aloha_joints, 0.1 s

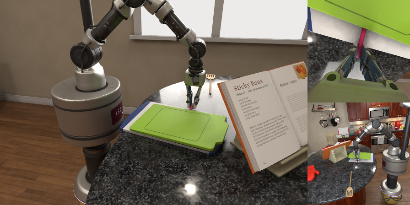R joints -2 40 96 0 45 100, 537 21 39, -1 1 -100, -99 14 1, 14. Torso joints 85. Camera 576 -896 503, -22 86 -45, 97 24 -1
[-0.037, 0.692, 1.673, 0.009, 0.783, 1.742, 0.12, 0.085]

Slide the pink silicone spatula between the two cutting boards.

[-0.030, 0.699, 1.676, 0.027, 0.776, 1.721, 0.30, 0.085]
